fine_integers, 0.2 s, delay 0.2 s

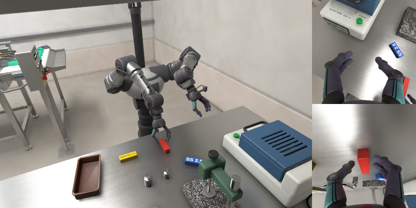R 457 -80 27, 42 -1 -91, 2 100 0, 33, tips 0 -22 96, 8 22 97, -8 22 97. L 491 98 139, 59 24 -77, 38 -93 0, 40, tips 0 26 96, 8 -25 97, -8 -25 97. Camera 1044 -317 593, -80 30 -52, 38 92 -6
45654,-7998,2717,294,27025,-80,3251,0,-2211,9626,760,2170,9686,-760,2170,9686,49085,9751,13914,-27839,-5411,-10025,3999,0,2601,9603,760,-2532,9716,-760,-2526,9669

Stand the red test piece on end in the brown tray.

45947,-8052,1689,293,27021,-74,1741,0,-1342,9628,760,1413,9687,-760,1413,9687,49084,9747,13918,-27839,-5412,-10025,4028,0,2643,9600,760,-2559,9718,-760,-2512,9639
